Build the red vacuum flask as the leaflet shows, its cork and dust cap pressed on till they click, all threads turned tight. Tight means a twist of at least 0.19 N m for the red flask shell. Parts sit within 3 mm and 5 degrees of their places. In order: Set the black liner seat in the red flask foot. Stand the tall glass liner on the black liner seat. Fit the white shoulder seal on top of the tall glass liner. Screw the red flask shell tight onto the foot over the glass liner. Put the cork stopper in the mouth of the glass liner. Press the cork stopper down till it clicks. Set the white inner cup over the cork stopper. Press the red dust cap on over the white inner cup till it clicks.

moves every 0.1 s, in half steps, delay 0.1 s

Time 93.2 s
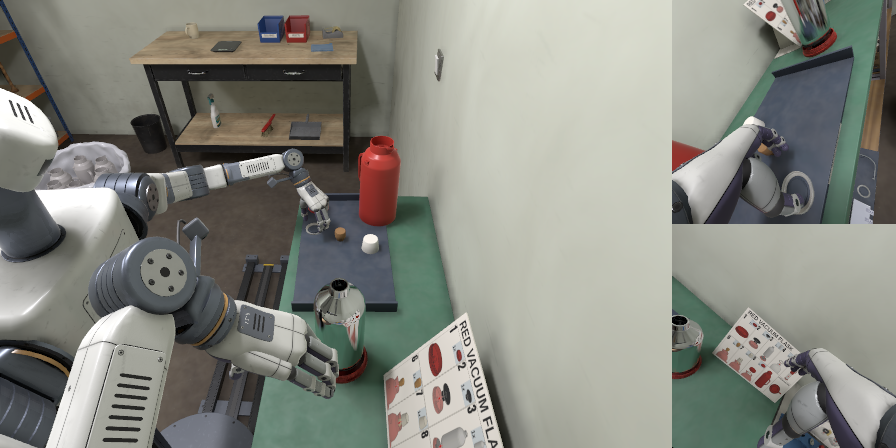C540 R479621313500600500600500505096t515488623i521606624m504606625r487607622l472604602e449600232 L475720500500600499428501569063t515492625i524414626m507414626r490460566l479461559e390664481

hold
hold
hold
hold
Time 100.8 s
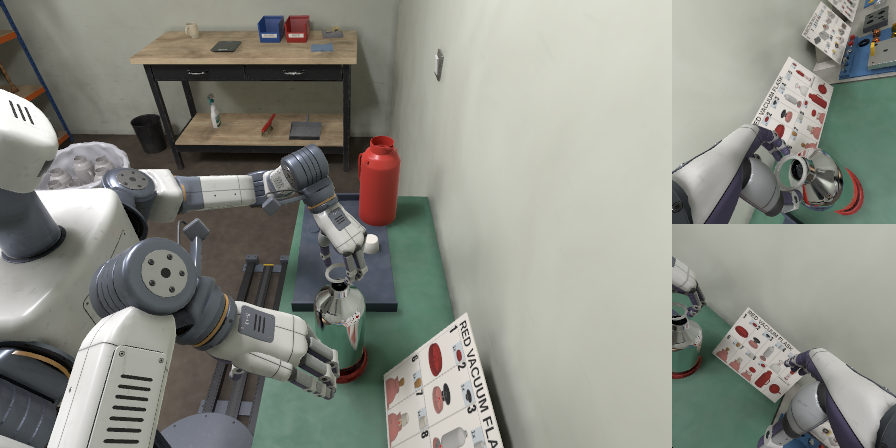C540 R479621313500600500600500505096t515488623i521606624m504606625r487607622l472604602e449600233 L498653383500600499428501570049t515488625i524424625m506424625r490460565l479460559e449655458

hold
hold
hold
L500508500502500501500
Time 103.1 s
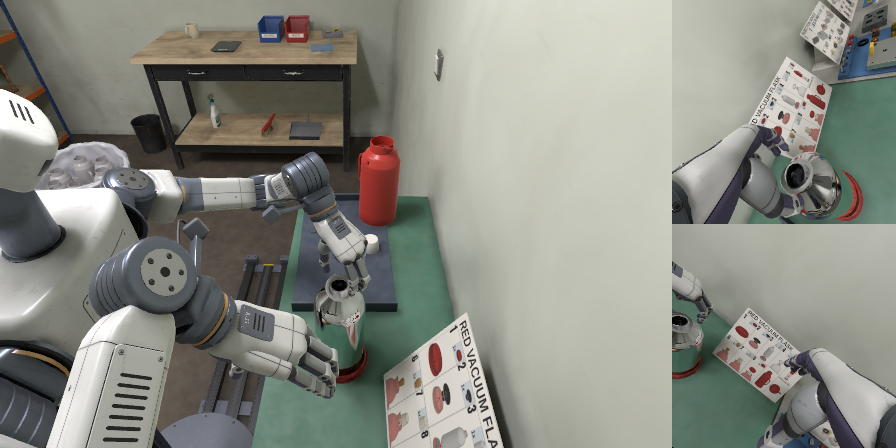C540 R479621313500600500600500506096t515488623i521606624m504606625r487607622l472604602e449600233 L498655381500600499429500570065t515494625i524414625m506414625r490460566l478460559e450656457

Ll501501500
hold
L499500502t500488500i500506500m500511500
L496500502
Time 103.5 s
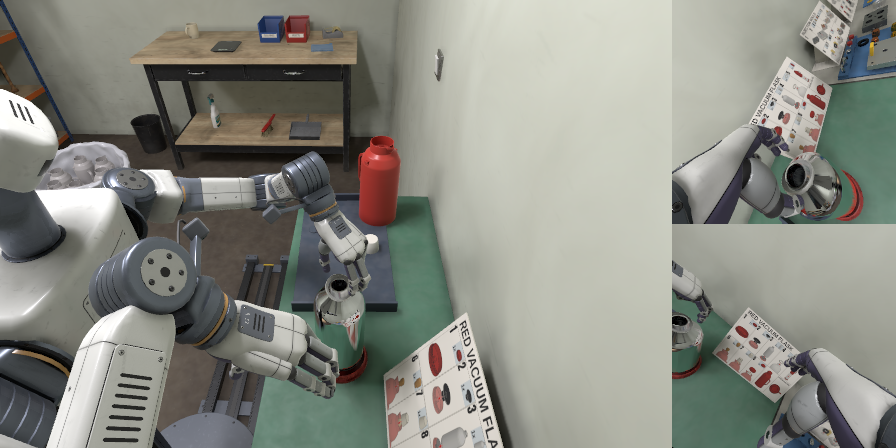C540 R479621313500600500600500506096t515488623i521606624m504606625r487607622l472604602e449600233 L498655381500600499429500570065t515494625i524414625m506414625r490460566l479461560e450656457

L495502503t500491500i500506500m500505500
L496504502i500505500m500502500
L499508502t500502500i500501500
L500510500t500497499i500502500m500504500r500500499l500500499
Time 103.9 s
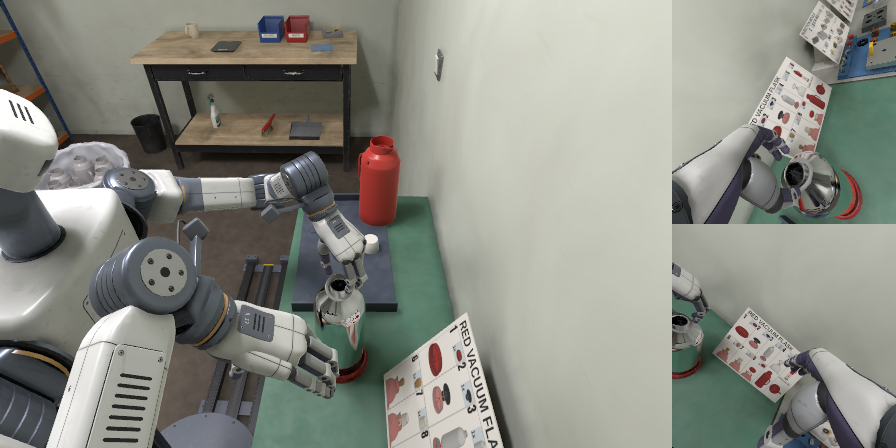C540 R479621313500600500600500506096t515488623i521606624m504606625r487607622l472604602e449600233 L497655382500600499429500570046t515482625i524421625m506423625r490460566l479461559e449656457

L500512500t500500499i500500501m501500500r500500501l500499500
L500512500t500495499i500503500m500501500r500499500
L500514500t500501500m500499500r500500501l500500501
L501514498
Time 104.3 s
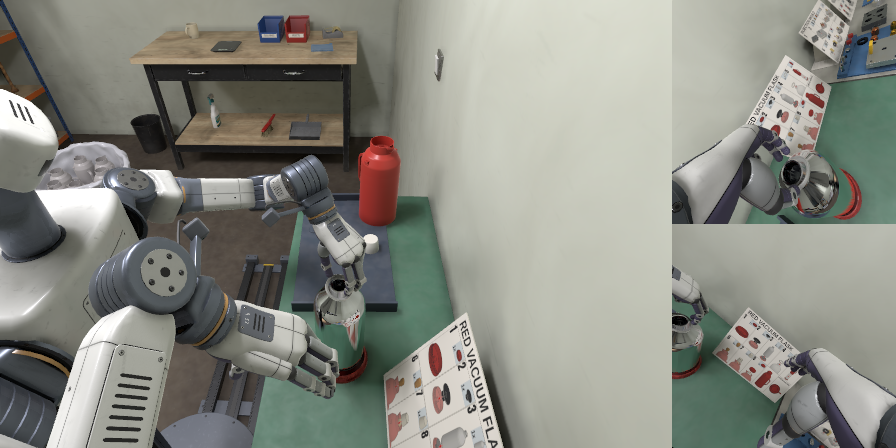C540 R479621313500600500600500506096t515488623i521606624m504606625r487607622l472604602e449600233 L497657382500600500429500570043t515481624i524422626m506425625r490460566l479461559e448657458

L501512498t500502501
L500512500
L500512500
L500512500
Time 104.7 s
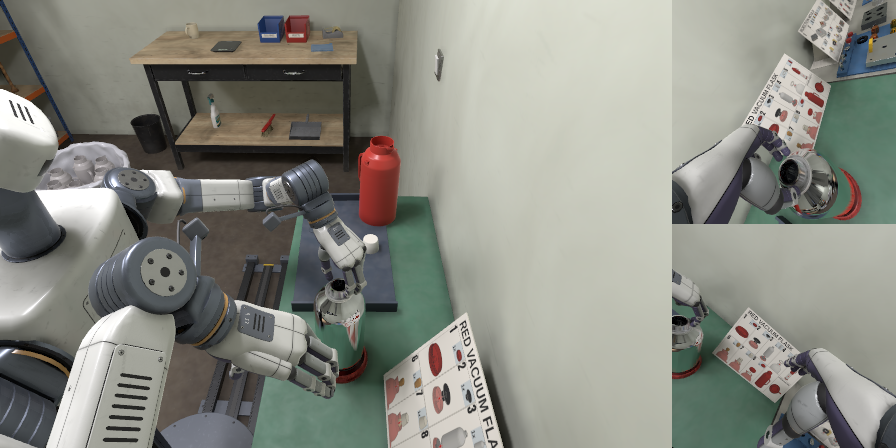C540 R479621313500600500600500505096t515488623i521606624m504606625r487607622l472604602e449600233 L497660382500600499429500570043t515483625i524424625m506424625r490460566l479461560e447658458

L500508500
hold
hold
hold
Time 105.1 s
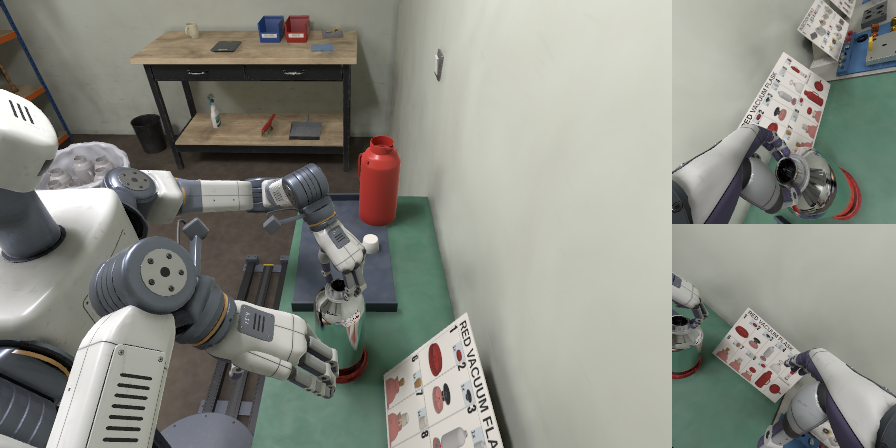C540 R479621313500600500600500505096t515488623i521606624m504606625r487607622l472604602e449600233 L497661382500600500429500570043t515483625i524424625m506424625r490460566l479461560e446659458

hold
L500474503t500504500i500495500m500495500
L502452510500498500500t500516500i500483500m500483500
L510452536500486500500t500527499i500473500m500473500
L516472569500474500500t501523498m500477500e482484529
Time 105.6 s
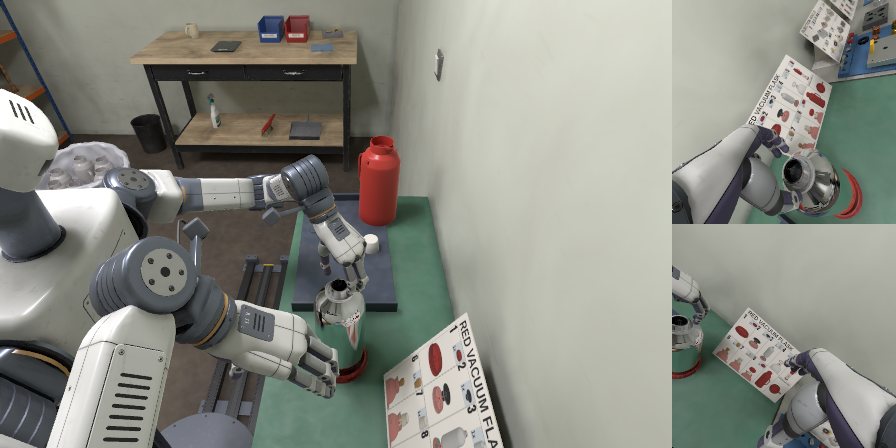C540 R479621313500600500600500505096t515488623i521606624m504606625r487607622l472604602e449600233 L498656383500600499428501569065t515493625i524412626m506413626r490460566l479461560e448657458

L524486598502464501500e465488544
L528488615500460500500t500504499i500497499e456488549
L529486621500458500500
L529486618500458500500
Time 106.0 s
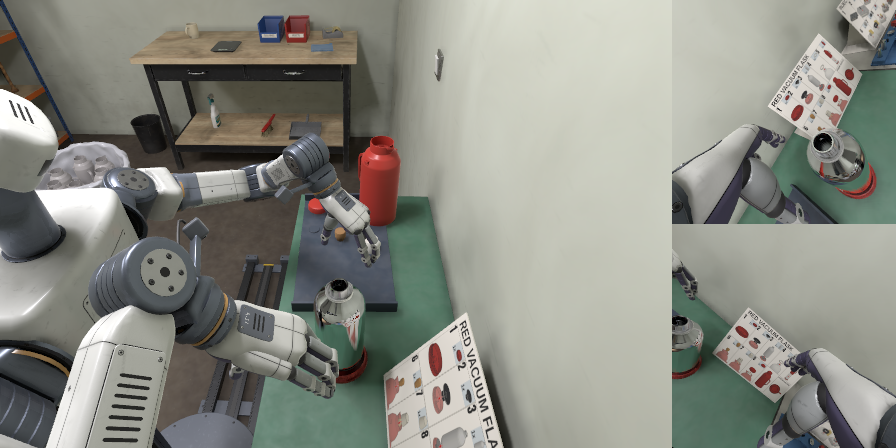C540 R479621313500600500600500506096t515488623i521606624m504606625r487607622l472604602e449600232 L502652402500600499413500550096t515511623i524396625m506395625r490460566l479461560e443654466

L530486616502456501500
L530484616503456500500
L530484619503456500500
L530482619501458498500
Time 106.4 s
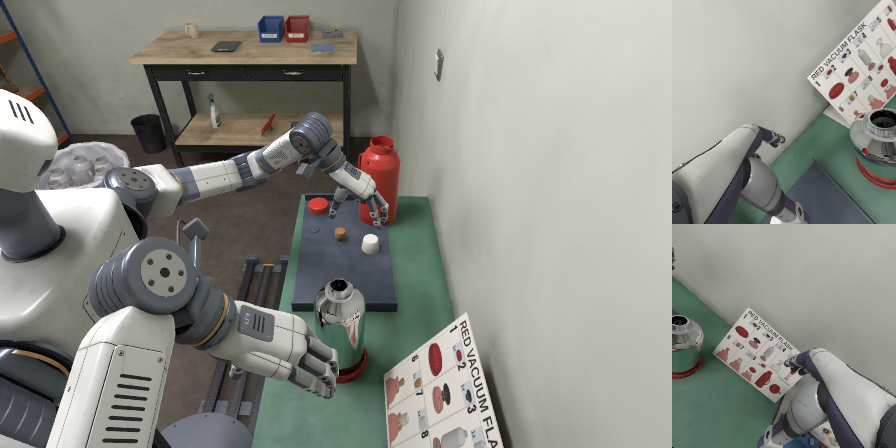C540 R479621313500600500600500506096t515488623i521606624m504606625r487607622l472604602e449600232 L508649425500600500403500523096t515511623i524397625m506395625r490460566l479461560e435650474

L529482618500458500500
L530482616500458500500
L530482616500456500500
L532482617503456500500
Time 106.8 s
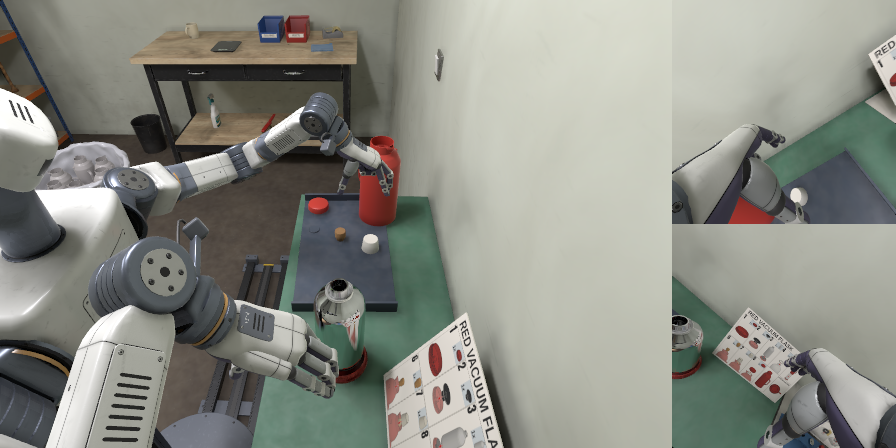C540 R479621313500600500600500505096t515488623i521606624m504606625r487607622l472604602e449600232 L514646448500600499400500494096t515511623i524397625m506395625r490460566l479461560e430646478

L532482617503458500500
L530484616503458500500
L530488616500458500500
L530490616500456500500
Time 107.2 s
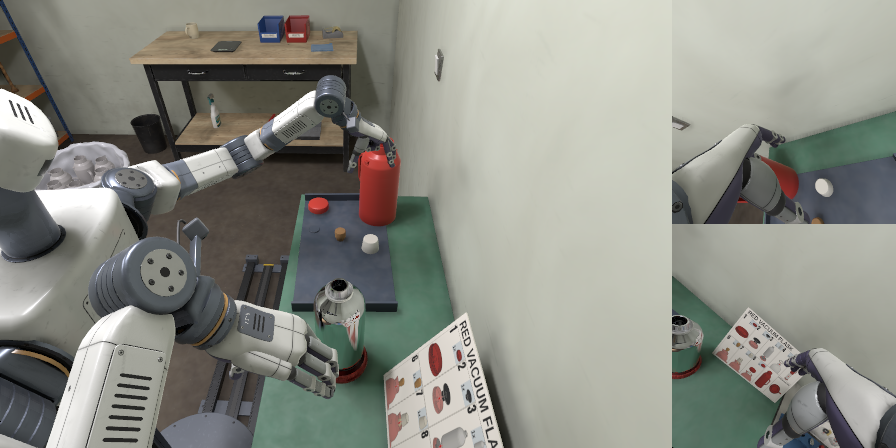C540 R479621313500600500600500505096t515488623i521606624m504606625r487607622l472604602e449600232 L520642472500600500406500465096t515511623i524397625m506395625r490460566l479461560e431642479

L530496616501458498500
L530500619503458500500
L530506619503458500500
L530510616503456500500
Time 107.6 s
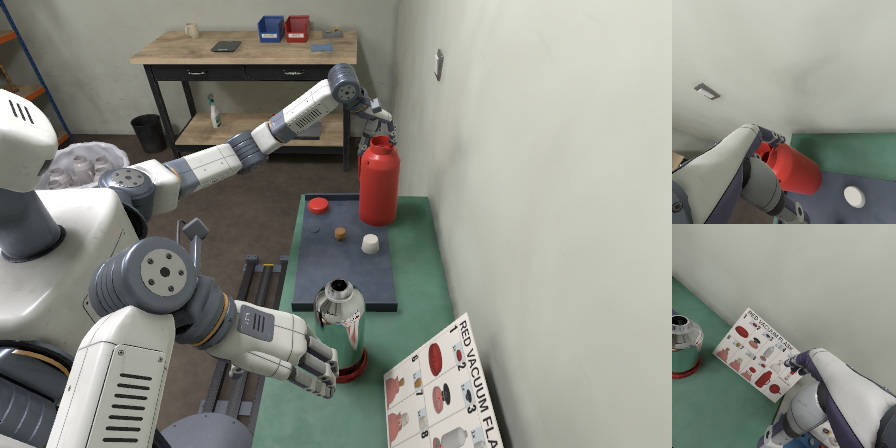C540 R479621313500600500600500505096t515488623i521606624m504606625r487607622l472604602e449600233 L525642495500600499420499440096t515511623i524397625m506395625r490460566l479461560e435638477

L528518615503456500500
L528522612503458500500
L523522596503466500500
L518520573503472500500
